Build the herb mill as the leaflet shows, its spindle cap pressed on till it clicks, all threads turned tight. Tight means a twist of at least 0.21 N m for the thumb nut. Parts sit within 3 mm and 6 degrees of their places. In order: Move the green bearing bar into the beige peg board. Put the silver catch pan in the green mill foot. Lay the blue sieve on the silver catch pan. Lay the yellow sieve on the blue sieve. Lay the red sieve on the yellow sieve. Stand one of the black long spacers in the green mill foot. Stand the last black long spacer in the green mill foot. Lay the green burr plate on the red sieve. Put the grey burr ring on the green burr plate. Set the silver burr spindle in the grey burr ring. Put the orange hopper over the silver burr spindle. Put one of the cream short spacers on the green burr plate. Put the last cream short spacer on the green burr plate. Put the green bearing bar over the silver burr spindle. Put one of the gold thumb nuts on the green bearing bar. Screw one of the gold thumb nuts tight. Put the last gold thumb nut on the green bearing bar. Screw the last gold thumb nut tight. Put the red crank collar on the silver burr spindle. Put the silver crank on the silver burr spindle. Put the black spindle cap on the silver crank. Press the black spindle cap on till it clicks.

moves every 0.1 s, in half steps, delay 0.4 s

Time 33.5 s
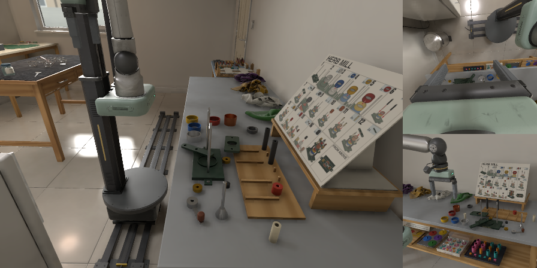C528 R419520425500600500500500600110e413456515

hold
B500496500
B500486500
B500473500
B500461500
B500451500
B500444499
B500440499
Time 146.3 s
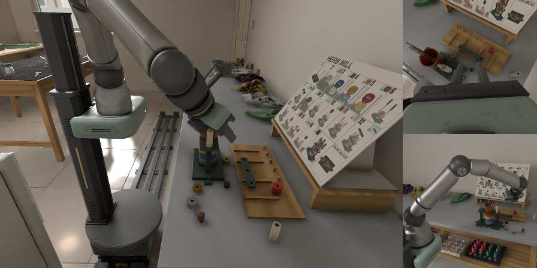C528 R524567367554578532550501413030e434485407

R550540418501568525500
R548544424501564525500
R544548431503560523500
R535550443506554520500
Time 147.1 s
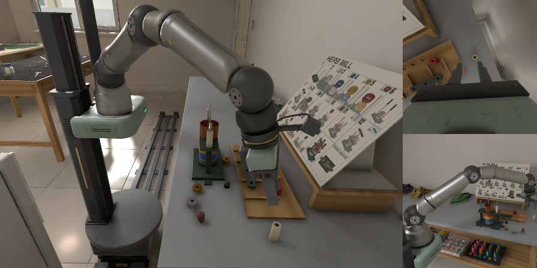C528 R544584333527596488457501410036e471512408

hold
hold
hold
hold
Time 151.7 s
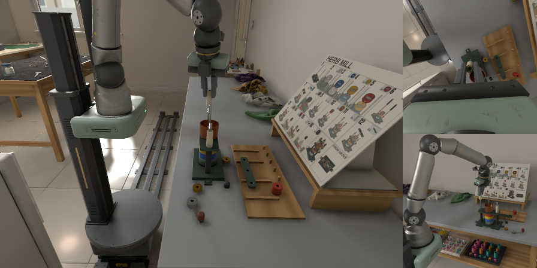C528 R511553417509597524594500466016e434461446

R500504500
R500510500
R500514500
R500516500
R500516500
R500516500
R500516500
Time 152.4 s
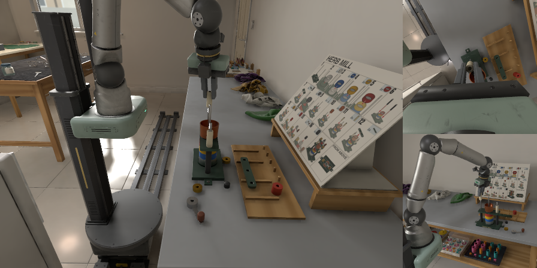C528 R511555417509597524594500466016e435462446

R500516500
R500514500
R500510500
hold
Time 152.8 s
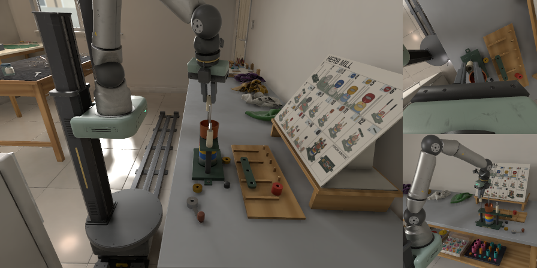C528 R511559417509597524594500466016e436462445

R500502500
hold
hold
R500520500
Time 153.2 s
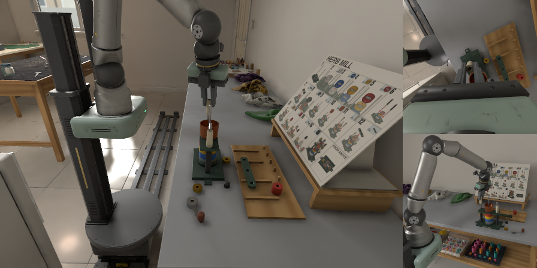C528 R511561417509597524594500466016e437463444

R500542500
R500552500
R500548500
R500536500
R500524500
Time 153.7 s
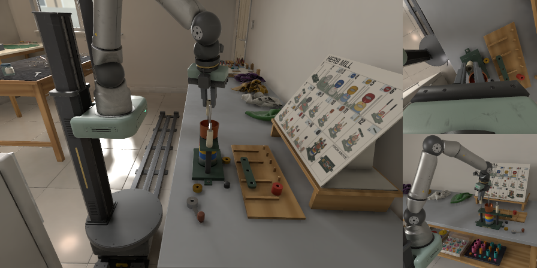C528 R511564417509597524594500465016e438464442

hold
R500502500
hold
hold
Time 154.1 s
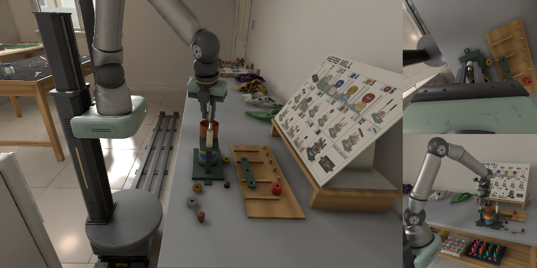C528 R511574417509597524594500465016e441466439

R500502500500500500514
hold
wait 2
R500488500
R500466500
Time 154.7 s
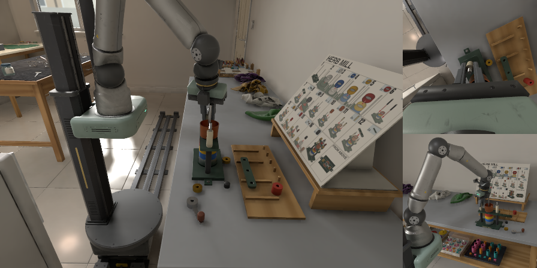C528 R511574417509597524594500466030e441466439

R504446498e482490513
R510436493
R519446480500498500500
R535468467499496501500
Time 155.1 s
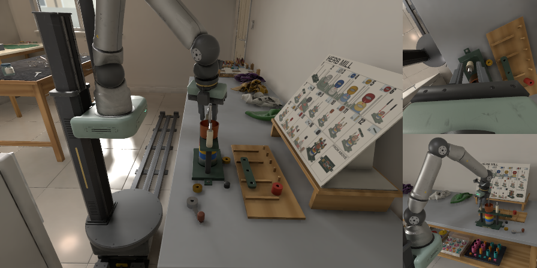C528 R511573417509597524594500466030e440465440

R547498454496492502500
R558524445490486502500
R562540441486482503514
R564550439485480505500
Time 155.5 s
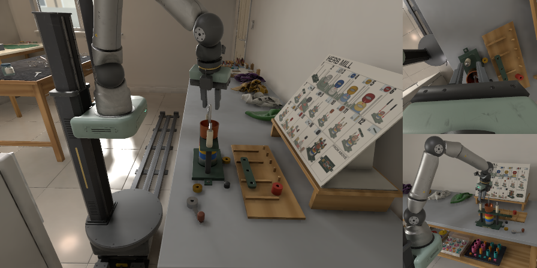C528 R514560414509597524594500466030e440465440

R559558441484480502500
R557564444484480502500
R550572451484480502500
R543582461483478500500e547556473
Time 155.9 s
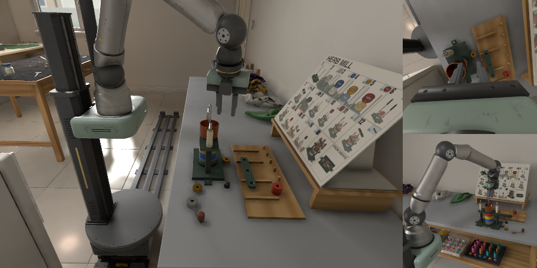C528 R527566401504598517597500477044e453475430

R530580471486482500500
R515568484490490499500
R506546494496494499500
hold
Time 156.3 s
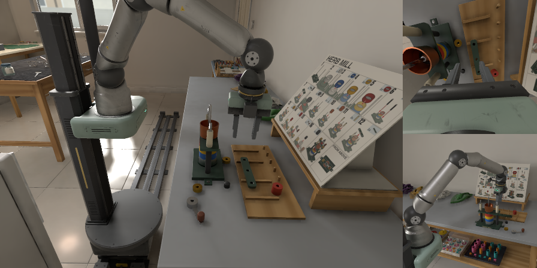C528 R538581390500600506600500493044e465489423

R500504500
hold
R500500500
hold
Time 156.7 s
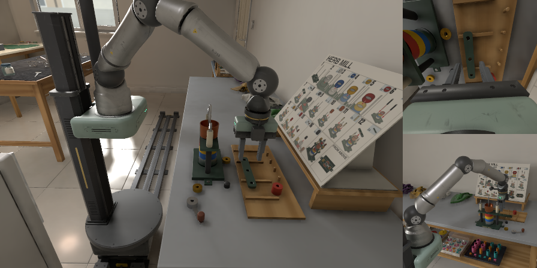C528 R541593387500600501600500500044e469494422

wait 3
R500520500
R500540500
R500544500
R500534500
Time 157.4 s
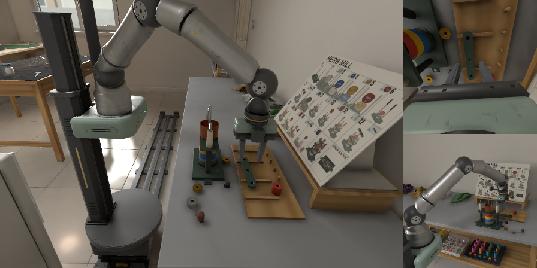C528 R542594387500600501600500500044e469494422

R500524500
R500516500
R500510500
R500506500
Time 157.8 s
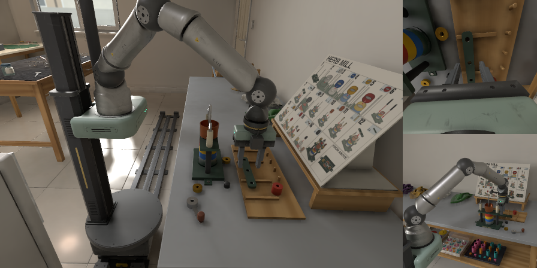C528 R541601387500600501600500500044e471497420

hold
R500500500500500500470
hold
hold
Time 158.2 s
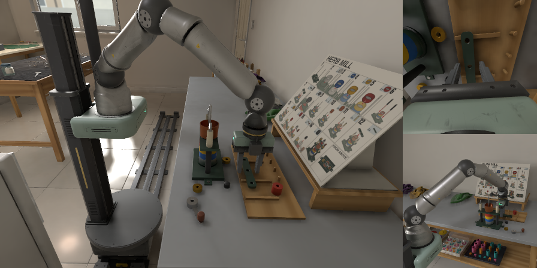C528 R542604387500600501600500500044e472498420

hold
R500496500
R500474500
R497446500
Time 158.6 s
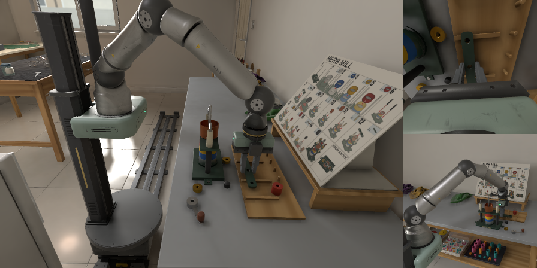C528 R542604387500600501600500500023e472499420

R492422503
R487408507
R479404510e461448521
R469406515e454444522
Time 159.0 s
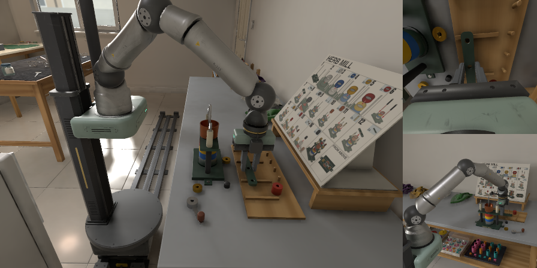C528 R541599387500600501600500500023e471496421

R458412521499502501500e450442529
R451418525
R444422527500500500500
R440426528
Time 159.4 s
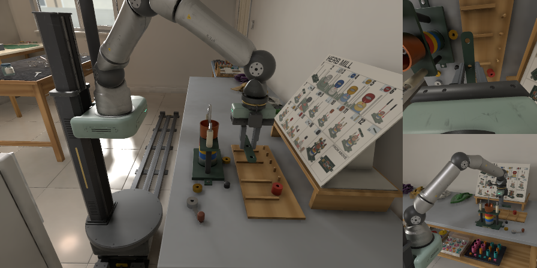C528 R537578389500600501600500501023e462484426

R440432528
R441438527
R445454525
R454472522
